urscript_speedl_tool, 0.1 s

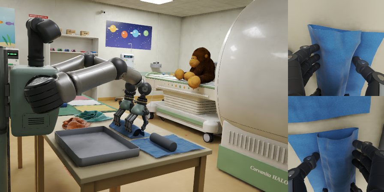R -26 395 1377, -17 98 -7, -83 -18 -52, 70, tips 0 -45 145, 23 43 147, 0 43 147, -23 43 147. L -101 397 1496, -14 98 -12, 83 18 52, 70, tips 0 45 145, 23 -43 147, 0 -42 147, -23 -43 147. Base. Camera 1233, 1 15 99, 100 -5 0

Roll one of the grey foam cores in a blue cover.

speedl(in_tool([0.000, 0.000, 0.000, 0.00, 0.00, 0.00]), a=5) # right
rq_move(154) # right
set_thumb([0.000, 0.014, 0.000]) # right
set_index([0.000, -0.027, 0.000]) # right
set_middle([0.000, -0.037, 0.000]) # right
set_ring([0.000, -0.037, 0.000]) # right
speedl(in_tool([0.000, 0.000, 0.000, 0.00, 0.00, 0.00]), a=5) # left
rq_move(153) # left
set_thumb([0.000, -0.014, 0.000]) # left
set_index([0.000, 0.034, 0.000]) # left
set_middle([0.000, 0.037, 0.000]) # left
set_ring([0.000, 0.035, 0.000]) # left
set_base([0.000, 0.000, 0.00])
